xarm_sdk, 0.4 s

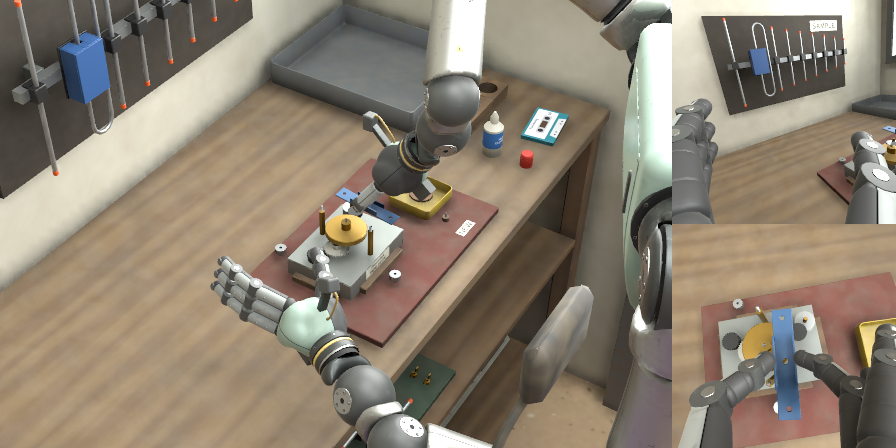R 491 -202 133, 50 -26 -83, -48 -88 -1, 17, tips 0 -18 145, 23 88 141, 0 17 146, -23 83 143. L 577 72 224, 66 -74 14, -70 -67 -24, 126, tips 0 76 145, 23 -74 147, 0 -74 147, -23 -74 147. Base. Camera 278 1133 1249, 15 -74 -65, -98 -18 -1
right.set_servo_cartesian([491.4, -202.0, 133.2, -179.3, -34.1, -29.3])
right.set_gripper_position(113)
right.move_thumb(0.0, -17.6, 144.7)
right.move_index(23.0, 88.1, 140.6)
right.move_middle(0.0, 16.9, 146.2)
right.move_ring(-23.0, 82.7, 143.0)
left.set_servo_cartesian([576.9, 71.9, 224.3, -59.2, -73.6, -168.0])
left.set_gripper_position(850)
left.move_thumb(0.0, 75.7, 144.9)
left.move_index(23.0, -74.1, 146.5)
left.move_middle(0.0, -74.1, 146.5)
left.move_ring(-23.0, -74.1, 146.5)
base.move(0.0, 0.0, 0.0)

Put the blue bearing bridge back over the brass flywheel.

right.set_servo_cartesian([521.2, -192.3, 131.3, -179.6, -35.3, -23.1])
right.set_gripper_position(11)
right.move_thumb(0.0, -11.0, 142.1)
right.move_index(23.0, 89.1, 140.1)
right.move_middle(0.0, 6.3, 142.2)
right.move_ring(-23.0, 78.4, 144.7)
left.set_servo_cartesian([576.7, 72.0, 224.5, -59.4, -73.6, -167.8])
base.move(-0.1, 0.0, 0.0)
